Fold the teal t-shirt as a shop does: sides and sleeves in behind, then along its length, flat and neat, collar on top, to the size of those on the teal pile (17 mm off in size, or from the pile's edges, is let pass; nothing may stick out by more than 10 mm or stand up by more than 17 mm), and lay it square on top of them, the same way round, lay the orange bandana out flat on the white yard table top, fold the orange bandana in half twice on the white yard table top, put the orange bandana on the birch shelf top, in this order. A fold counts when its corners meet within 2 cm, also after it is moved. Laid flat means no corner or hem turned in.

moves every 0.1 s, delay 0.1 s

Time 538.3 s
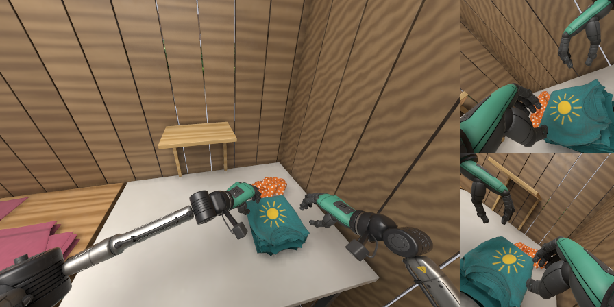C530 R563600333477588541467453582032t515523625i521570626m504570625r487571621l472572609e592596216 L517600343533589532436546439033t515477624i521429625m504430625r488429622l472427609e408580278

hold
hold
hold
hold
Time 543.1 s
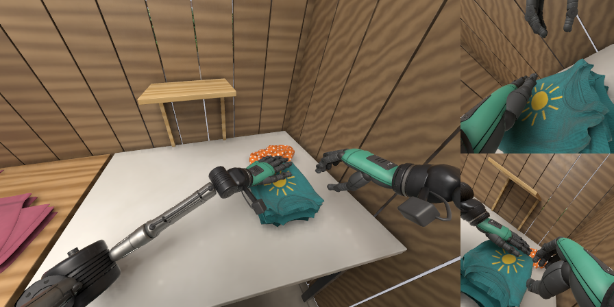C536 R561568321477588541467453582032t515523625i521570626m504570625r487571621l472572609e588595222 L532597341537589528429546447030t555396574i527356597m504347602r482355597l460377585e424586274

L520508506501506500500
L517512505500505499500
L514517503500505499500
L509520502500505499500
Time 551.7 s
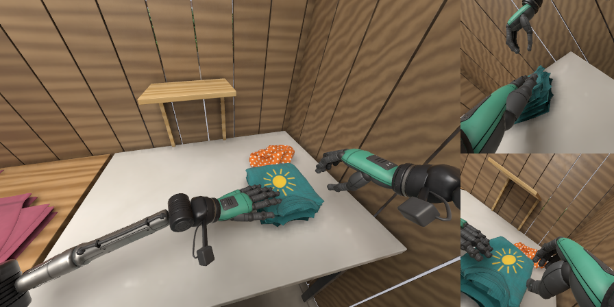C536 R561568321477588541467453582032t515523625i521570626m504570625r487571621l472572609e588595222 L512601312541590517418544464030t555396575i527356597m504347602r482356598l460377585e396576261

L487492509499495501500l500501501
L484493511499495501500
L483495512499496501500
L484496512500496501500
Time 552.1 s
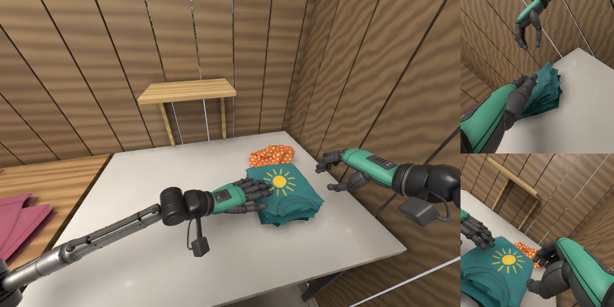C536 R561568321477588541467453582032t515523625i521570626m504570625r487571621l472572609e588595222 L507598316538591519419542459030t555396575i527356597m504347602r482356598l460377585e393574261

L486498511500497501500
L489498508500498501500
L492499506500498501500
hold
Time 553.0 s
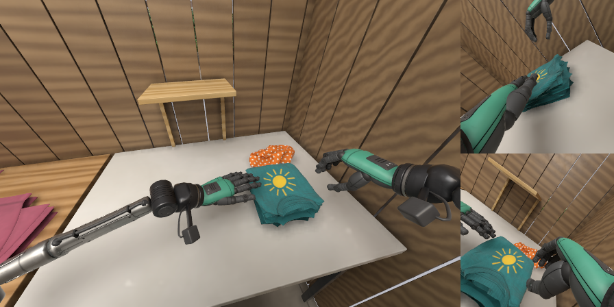C536 R561568321477588541467453582032t515523625i521570626m504570625r487571621l472572609e588595222 L500597321535591520421541454030t557397575i527357597m504347602r482356598l460377585e390570260

Lt506571542i495528522m500531520r503518516l505507508
Lt466589542i496528518m500535516r504524518l509513513
Lt445577526i498520511m500530510r503527515l510515513
Lm500517504r502521509
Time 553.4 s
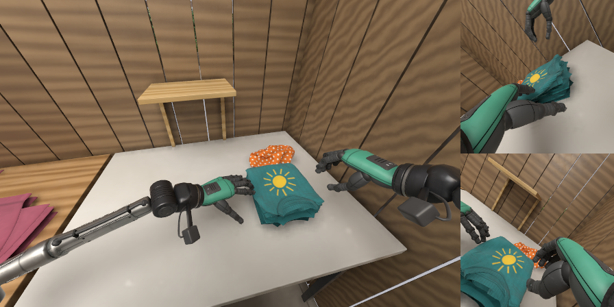C536 R561568321477588541467453582032t515523625i521570626m504570625r487571621l472572609e588595222 L500597321535591520421541454078t555478623i522387621m504382623r486377615l467387596e390570260

Lt477523498l503506504
Lt489509497
Lt492504499l501501501
L498499501499501501500
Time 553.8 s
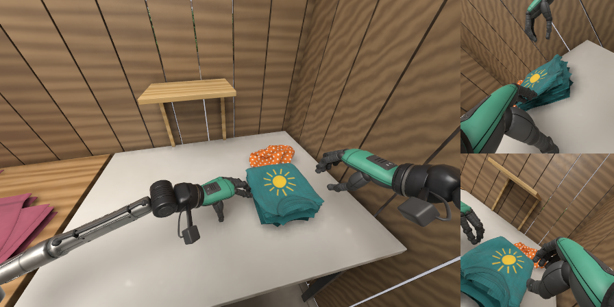C536 R561568321477588541467453582032t515523625i521570626m504570625r487571621l472572609e588595222 L500597321535591520421541454096t519512623i521396625m504393626r487393621l471395602e390570260

L497499503499502503500
L496499504499503504500
L496499505498504505500
L495498507498505506500
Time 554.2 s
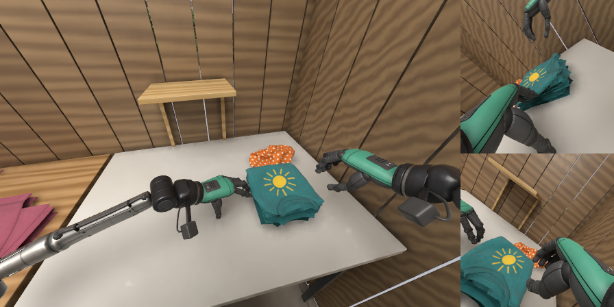C536 R561568321477588541467453582032t515523625i521570626m504570625r487571621l472572609e588595222 L499597322532593518418537456096t515512623i521396625m504393626r487393621l472396602e390569262

L495498508497505506500
L494498508497506507500
L495499509497507508500
L496498510497507509500
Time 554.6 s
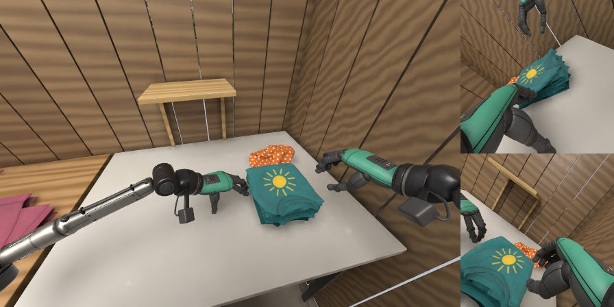C536 R561568321477588541467453582032t515523625i521570626m504570625r487571621l472572609e588595222 L496597325525596512412527462096t515512623i521396625m504393626r487393621l472396602e391566266

L497499510497507509500
L498499510496507509500
L499499511496507509500
L501499512497507509500
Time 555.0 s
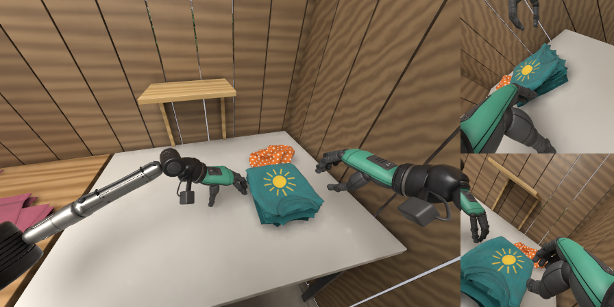C536 R561568321477588541467453582032t515523625i521570626m504570625r487571621l472572609e588595222 L495596329513599505406514470096t515512623i521396625m504393626r487393621l472396602e396566273

L502500511497507509500
L503500508497506508500
L503500505498504506500
L504500503
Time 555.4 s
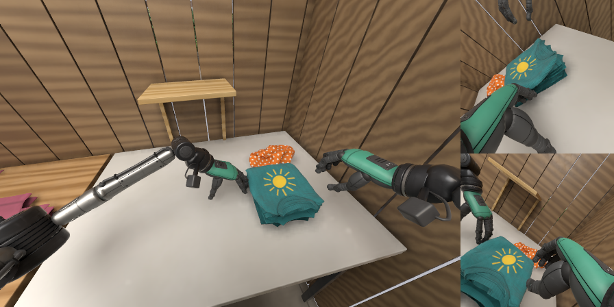C536 R561568321477588541467453582032t515523625i521570626m504570625r487571621l472572609e588595222 L495597333502600500402502478096t515512623i521396625m504393626r487393621l472396602e403565280

L504499502
L505499501500500500500
L507500501
L508500501
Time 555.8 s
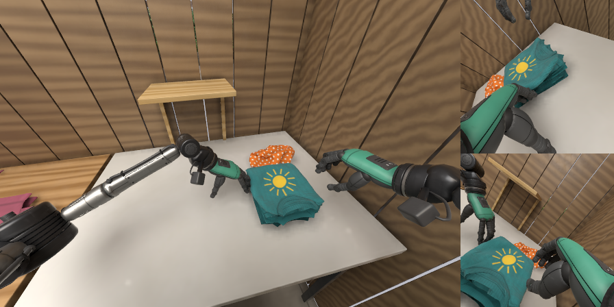C536 R561568321477588541467453582032t515523625i521570626m504570625r487571621l472572609e588595222 L497596333500600500402500479096t515512623i521396625m504393626r487393621l472396602e406565283

L507500501
L506500501
L506500501
L506499501
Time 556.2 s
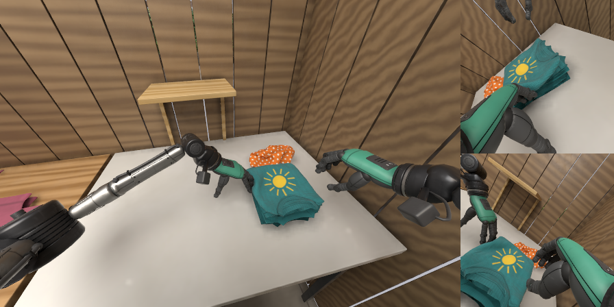C536 R561568321477588541467453582032t515523625i521570626m504570625r487571621l472572609e588595222 L500597334500600500402500479096t515512623i521396625m504394626r487393621l472396602e408565284

L505499501
L504499501
hold
L502500500m499499499
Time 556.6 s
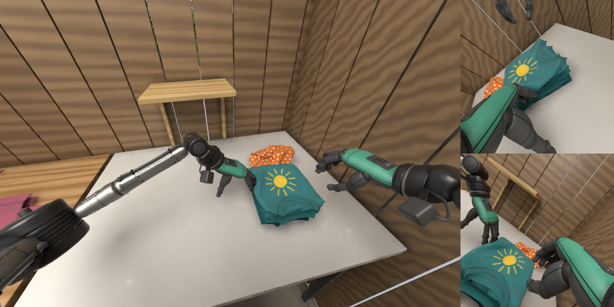C536 R561568321477588541467453582032t515523625i521570626m504570625r487571621l472572609e588595222 L501597334500600500402500479096t515512623i521396625m504394626r487393621l472396602e410565285

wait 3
Lm500498500
hold
L498500500e496496500
L497500499500499499500
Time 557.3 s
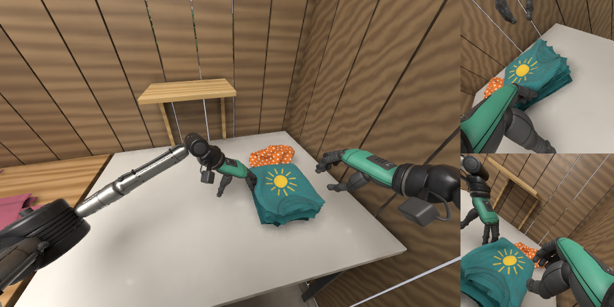C536 R561568321477588541467453582032t515523625i521570626m504570625r487571621l472572609e588595222 L502597334500600500402500479096t515512623i521396625m504394625r487393621l472396602e410566285

L494499498501498499500
L493499497501497498500m501500500
L491499498501496498500m500501500
L491499498501495497500m500501500
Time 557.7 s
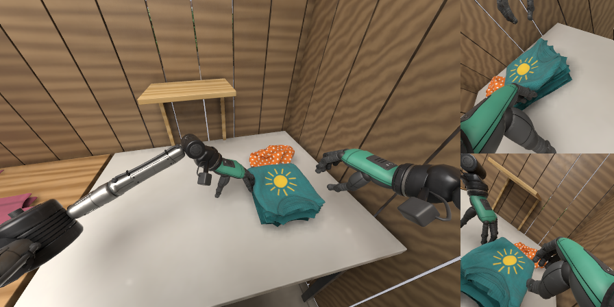C536 R561568321477588541467453582032t515523625i521570626m504570625r487571621l472572609e588595222 L500596334502600501403502477096t515512623i521396625m504393625r487393621l472396602e407565283

L491496498501495496500
L493493498501495496500
L494487499502494496500
L495481499502494497500
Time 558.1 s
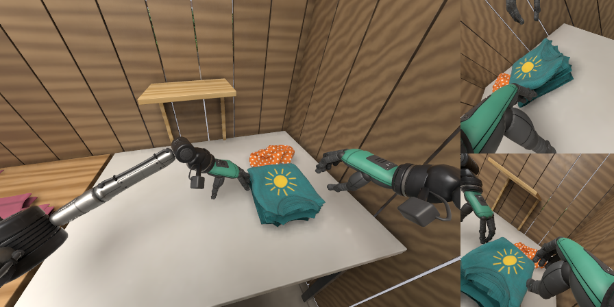C536 R561568321477588541467453582032t515523625i521570626m504570625r487571621l472572609e588595222 L497595333507600502405507470096t515512623i521396625m504394625r487393621l472396602e402564280

L496476499501494497500
L497474499501495496500
L500475500501495496500
L503477500502494496500
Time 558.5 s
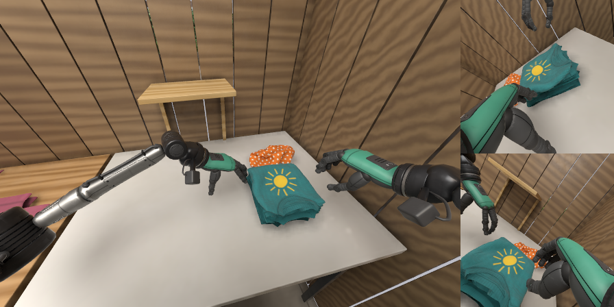C536 R561568321477588541467453582032t515523625i521570626m504570625r487571621l472572609e588595222 L495586333511599505408512463096t515512623i521396625m504394625r487393621l472396602e399562278

L507479501502494496500
L511479500501494496500
L515480501501495497500
L517480501502495497500
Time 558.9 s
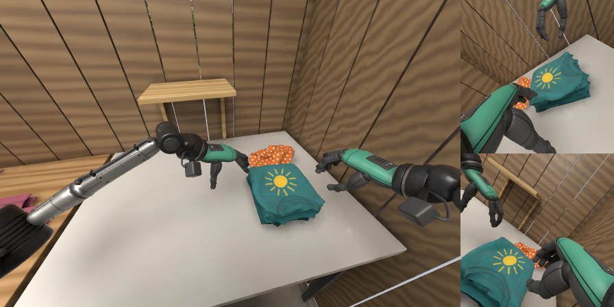C536 R561568321477588541467453582032t515523625i521570626m504570625r487571621l472572609e588595222 L498578333516598509412518456096t515512623i521396625m504394625r487393621l472396602e399561279

L518483501501495497500
L516485501501496497500
L513489502501497498500
L510492501501498498500
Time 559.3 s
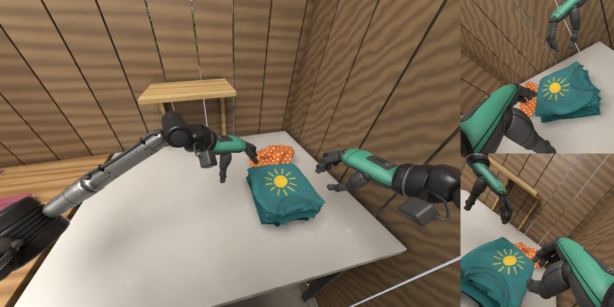C536 R561568321477588541467453582032t515523625i521570626m504570625r487571621l472572609e588595222 L504570334519597511416522450096t515512623i521396625m504394625r487393621l472396602e404561283

L506495500
hold
hold
L500500500
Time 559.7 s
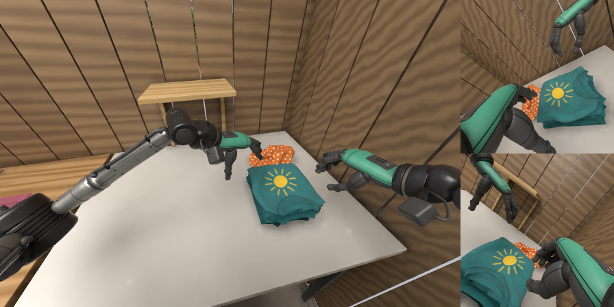C536 R561568321477588541467453582032t515523625i521570626m504570625r487571621l472572609e588595222 L507568334521597512417524449096t515512623i521396625m504394625r487393621l472396602e406561285

hold
L500500500
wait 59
R502500502499500500500e497501504
R504501504e494502507
R506502506498501499500e493502510
R507504507497502499500e493502512
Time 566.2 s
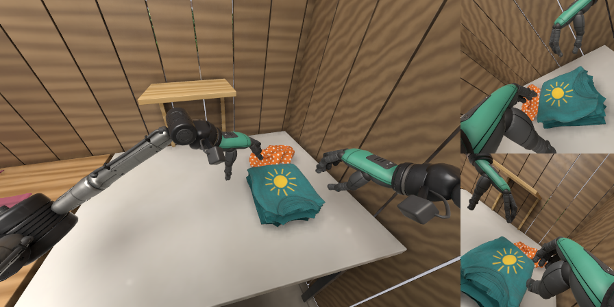C536 R562568322477589540467454583032t515523625i521570626m504570625r487571621l472572609e587596224 L507568334521597513417524449096t515512623i521396625m504394625r487393621l472396602e406561285

R508505509496502498500e491502516
R509506511495502498500e488502519
R510507513495502498500e486501520
R511509514494502498500e487499520
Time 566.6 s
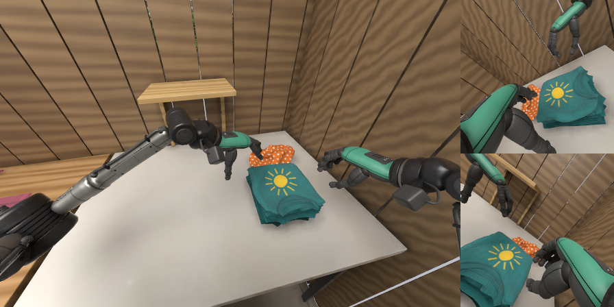C536 R565570325480591536468459586032t515523625i521570626m504570625r487571621l472572609e583596230 L507568334521597512417524449096t515512623i521396625m504394625r487393621l472396602e406561285

R511511515493502498500e494497518
R510512515493503498500
R508514515493503498500
R507515516493503497500
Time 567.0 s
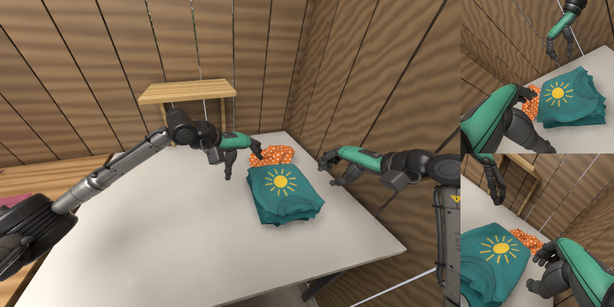C536 R570575331483595528470468590032t515523625i521570626m504570625r487571621l472572609e581595237 L507568334521597512417524449096t515512623i521396625m504394625r487393621l472396602e406561285

R505517516493503497500
R503519517493503497500
R502522516492503498500
R502522515493503498500
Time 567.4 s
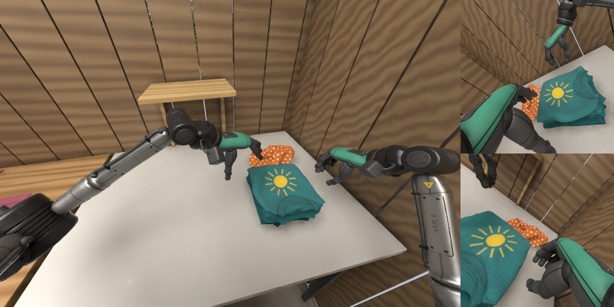C536 R572582337487597518473479594032t515523625i521570626m504570625r487571621l472572609e582593241 L507568334521597512417524449096t515512623i521396625m504394625r487393621l472396602e406561285

R501520511494503498500
R501518507495502498500
R500516503497501498500
R499514500499501499500
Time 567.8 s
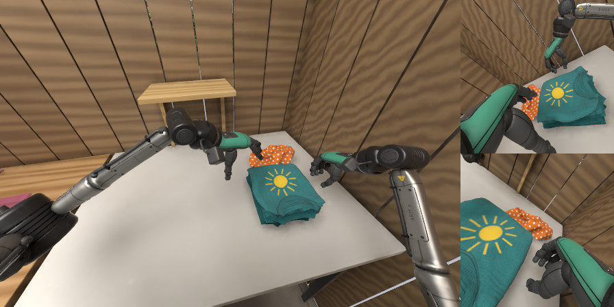C536 R573591342490599509476489596032t515523625i521570626m504570625r487571621l472572609e581592245 L507568334521597512417524449096t515512623i521396625m504394625r487393621l472396602e406561285

R499511499
R499508499
R498503500
R496501499
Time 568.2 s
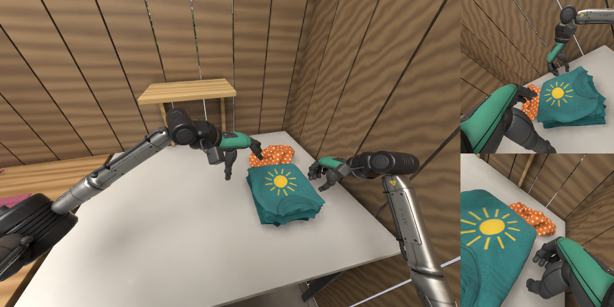C536 R573595342491599508477490597032t515523625i521570626m504570625r487571621l472572609e581593243 L507568334521597512417524449096t515512623i521396625m504394625r487393621l472396602e406561285

R494500499
R493500498
R492499498
R491499498
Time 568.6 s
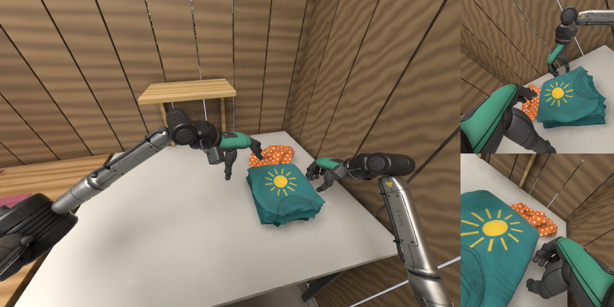C536 R570596342491599509477490597032t515523625i521570626m504570625r487571621l472572609e580593243 L507568334521597512417524449096t515512623i521396625m504394625r487393621l472396602e406561285

R491499498
R492500498
R493500498
R493500498
